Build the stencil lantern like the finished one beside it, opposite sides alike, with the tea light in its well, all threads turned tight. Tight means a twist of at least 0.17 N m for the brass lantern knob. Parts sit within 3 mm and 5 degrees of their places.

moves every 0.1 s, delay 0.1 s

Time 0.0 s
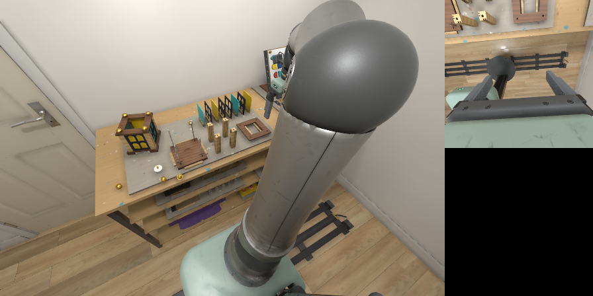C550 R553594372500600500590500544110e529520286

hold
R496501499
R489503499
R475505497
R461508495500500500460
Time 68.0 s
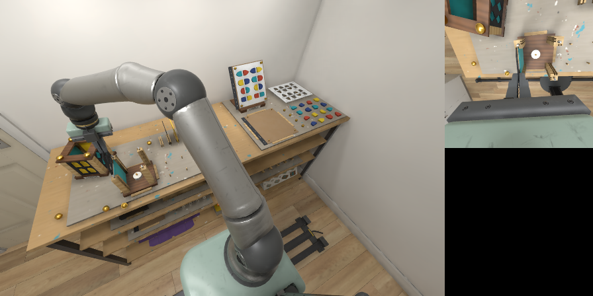C550 R388620347492600496590509544002e477547321

R492501496504500493500
hold
hold
hold
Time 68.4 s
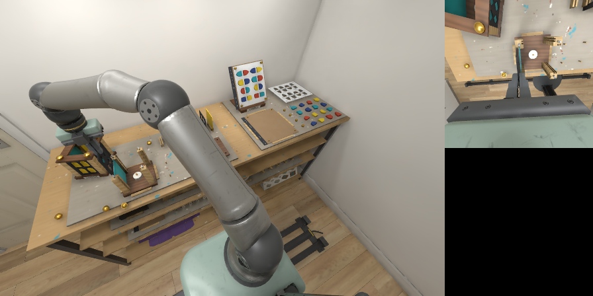C550 R386620346498600500590502544002e472550319

hold
hold
R499510499500500499500
R498521499
R498533500501500499500
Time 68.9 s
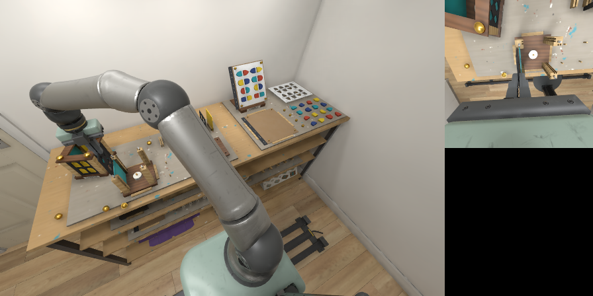C550 R385622346499600500590501544002e471550320

R499539500e495512508
R499540500
R500535500
R500524499
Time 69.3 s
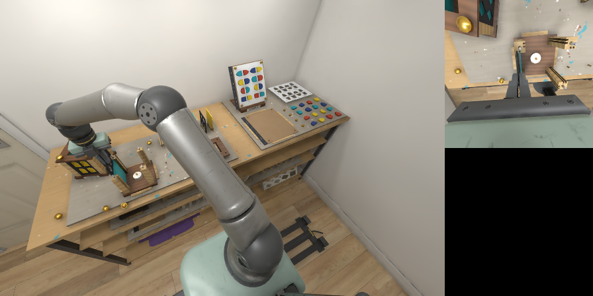C550 R385639346500600500590500544002e469556323

R500514500
hold
hold
R500500500
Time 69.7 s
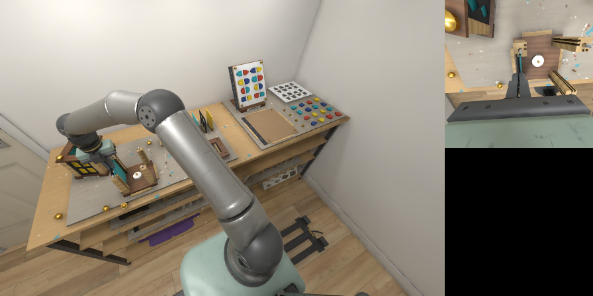C550 R385645346500600500590500544002e468557324

hold
R500500500500500500512
hold
hold
hold
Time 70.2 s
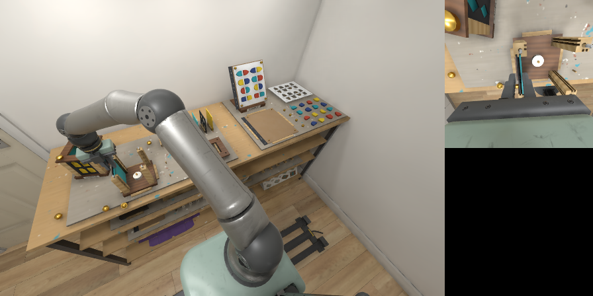C550 R385645346500600500590500544014e468557324

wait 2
R500494500
R501487502
R507482510
R514481521499500500508
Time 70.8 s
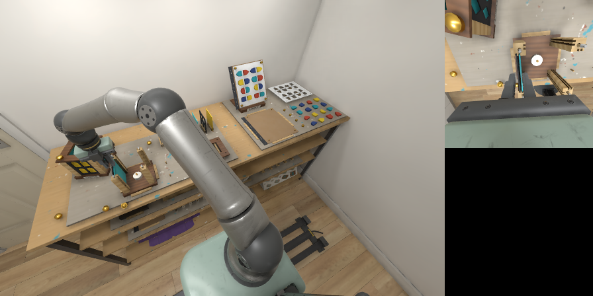C550 R386640348500600501590500544014e470555323

R522484536
R529490546
R532495551
R533498552e519505521
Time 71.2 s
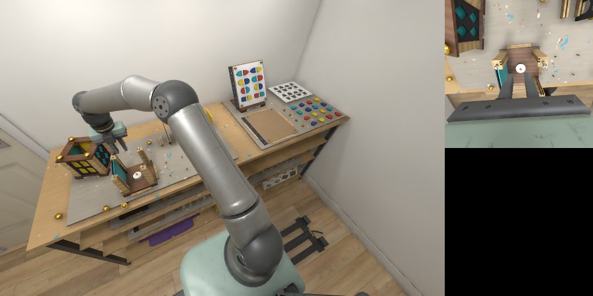C550 R396635363500600500590501544022e475554327

R533501553e518508522
R533501553e516510520
R533501552e514513519
R533502552500499500500e512516519
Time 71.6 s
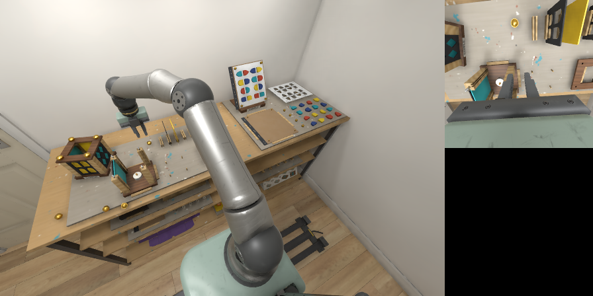C550 R412635390500600499590501544022e485559338

R533504552e510519520
R532505551e508522520
R529508546e506525519
R524512539
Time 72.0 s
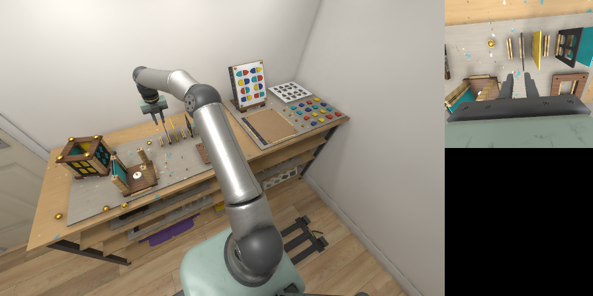C550 R425637409499600499589501545022e488566345

R517516528
R511518518
R505515509
R502511503
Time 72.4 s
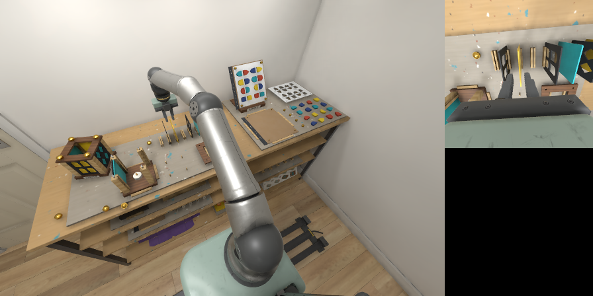C550 R432644420499600499589501545022e489576351

R500505499
hold
hold
R500500500
R500502500
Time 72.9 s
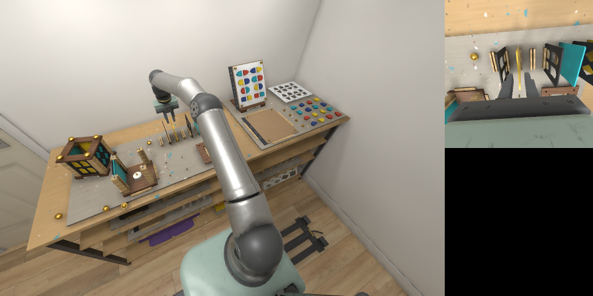C550 R432646420500600499589501545022e489576351

R500509500501500499500
R500516500
R499516500
R500511500
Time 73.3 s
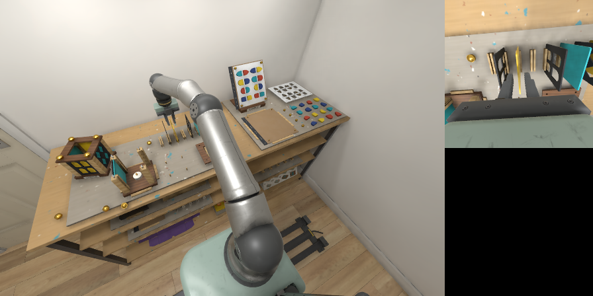C550 R432651420501600500589499545022e489578352

R500505500
hold
hold
R500500500500500500478
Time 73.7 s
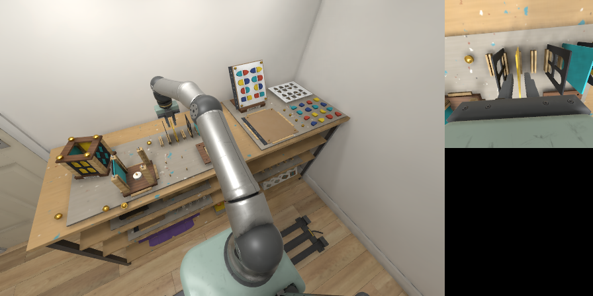C550 R432653420501600500589499545022e489578352

hold
hold
hold
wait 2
R499493500
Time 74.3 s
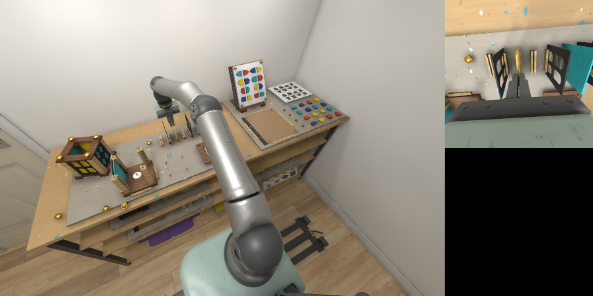C550 R432653421501600500590499545002e489578352

R499484500
R500470499
R500458499
R499446498500498501500
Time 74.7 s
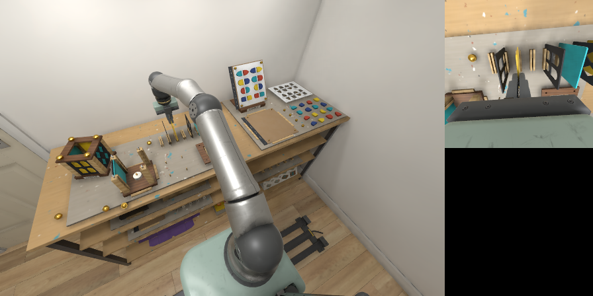C550 R432646420501600500589499545002e488576351

R497440494499493501500
R492442482498483502500
R487450469497474503500
R483461456497468503500e510471486
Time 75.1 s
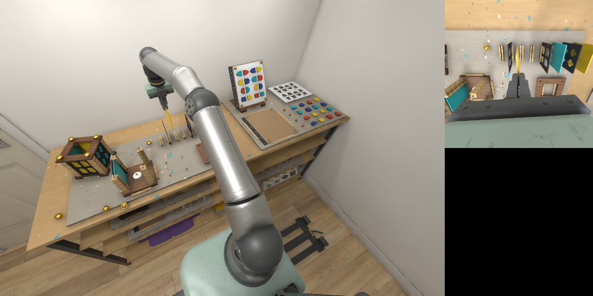C550 R429618415498600498580503560002e488566345

R479473447496466503500e512471485
R477485442495465503500
R476493440494465503500
R477498440494465502500
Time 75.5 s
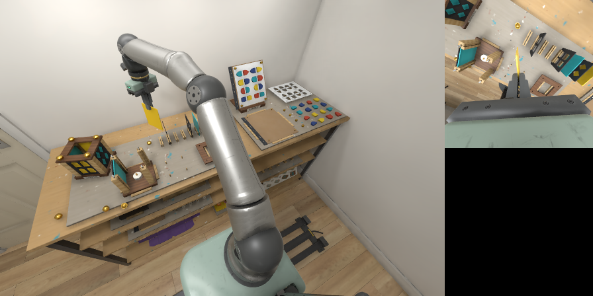C550 R421608395496600492545509589002e491557340

R477500439494465501500
R477501439494465500500
R478503441494466499500
R480506446495471499500
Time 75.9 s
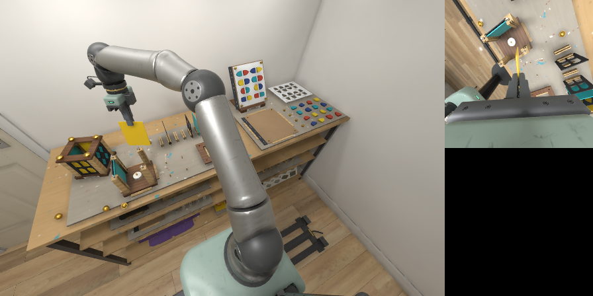C550 R410608364503598481486519597002e488552334

R483510453496477499500
R488514466497486499500e491505499
R492518479499493500500
R496516490
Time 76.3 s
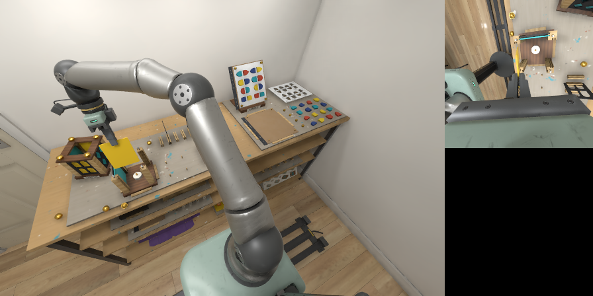C550 R403613346511597478458524588002e484553332

R499511496
hold
R500502501
hold
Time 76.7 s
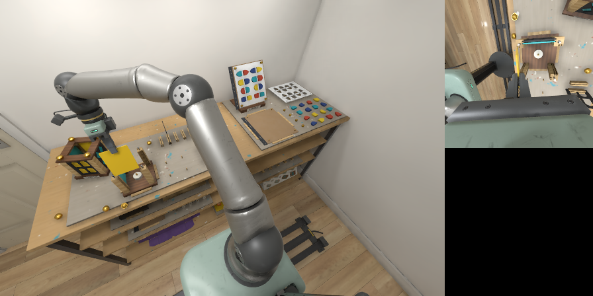C550 R403617344510597479457524587002e483553333

hold
R501505501
R501510501499500499500
R501509501
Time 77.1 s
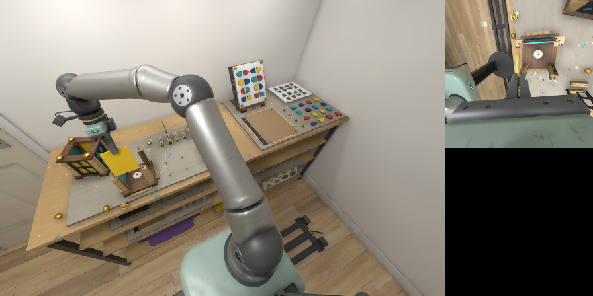C550 R403619345511597479457524587002e483553333

R500505501
R499502502
R498502503
R498502503502500501500
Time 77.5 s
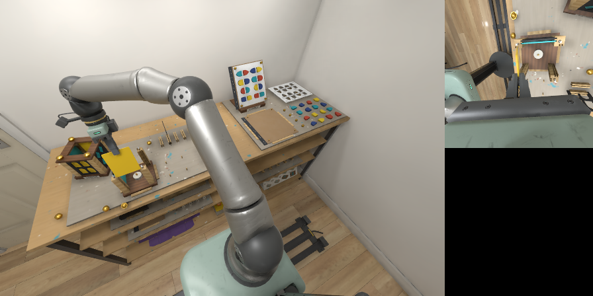C550 R403621345511597478458525587002e483555334

R500501501504500502500
R502500496508500504500
R504499492510500505500
R505498488512500506500
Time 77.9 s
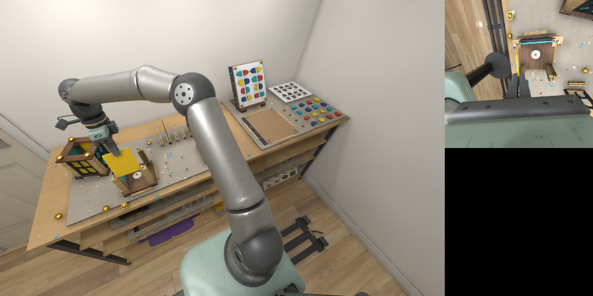C550 R403621344508599485457517589002e485552332

R506499488512500506500
R504500492507500503500
hold
hold
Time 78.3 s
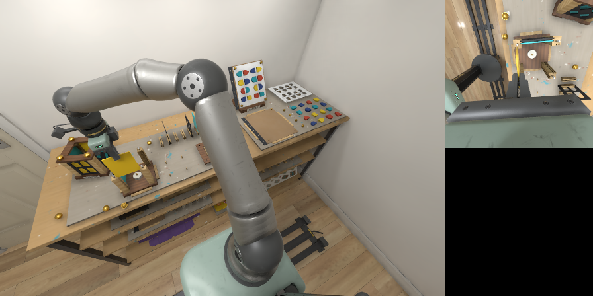C550 R405621340501600498456502590002e491543325

R501499500500500500500
hold
R500502500
R500510499501500500500
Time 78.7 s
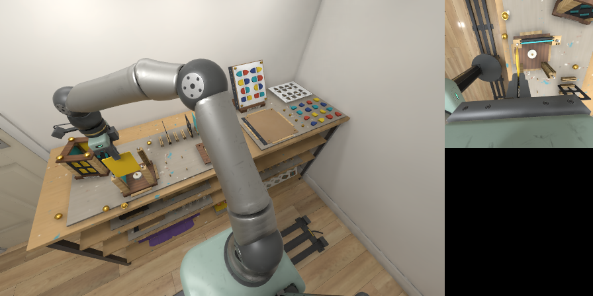C550 R405621340501600498456502590002e491542325

R501520498502501501500
R501532499
R500540500e494513512
R500541500
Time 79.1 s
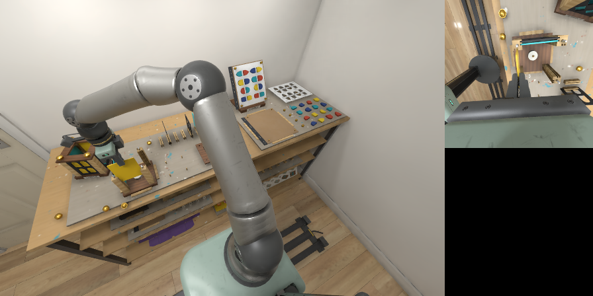C550 R405632340500600500457500590002e490543326

R500537500
R500527499
R500518500
R500511500
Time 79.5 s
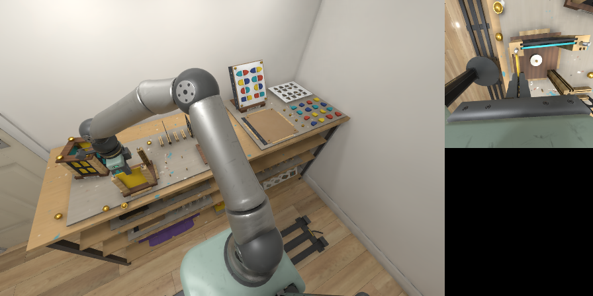C550 R405647340500600500457500590002e487550331

R500507500
hold
hold
hold
R500501500500500500514
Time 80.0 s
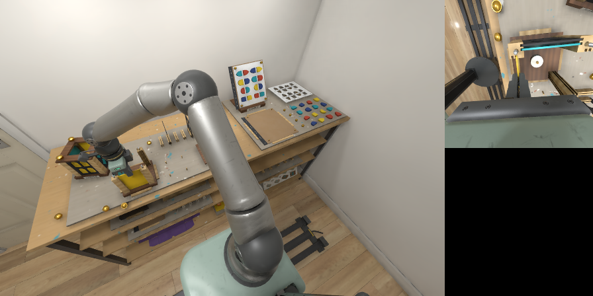C550 R405648340500600500457500590002e486550331

hold
R500500500
hold
hold
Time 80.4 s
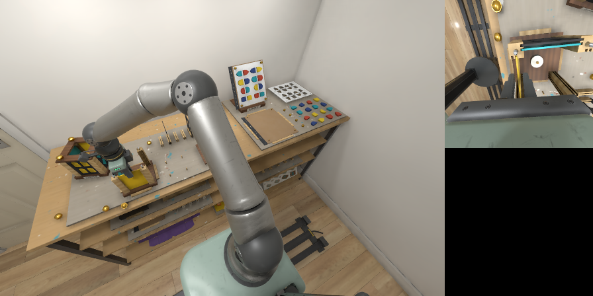C550 R405649340500600500457500590016e486550331

hold
R500493500
R501483501500501500500
R502470507500508500500
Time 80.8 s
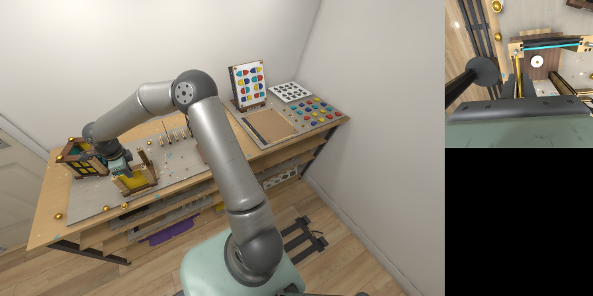C550 R405648340500600500457500590016e486550331

R504460516500516500506
R507463533500525500500
R511472550500533500500e508500505
R514486561500537500500
